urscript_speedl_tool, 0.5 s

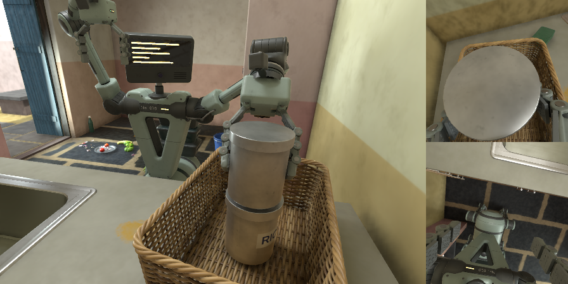R -316 46 712, 0 100 0, -98 0 20, 116. L 77 168 325, -15 71 -69, -98 0 20, 87. Camera 346, 1 37 93, 100 -4 0

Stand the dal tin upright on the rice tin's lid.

speedl(in_tool([0.000, 0.000, 0.000, 0.00, 0.00, 0.00]), a=5) # right
rq_move(0) # right
speedl(in_tool([-0.005, 0.000, 0.005, 0.00, 0.00, 0.01]), a=5) # left
rq_move(1) # left
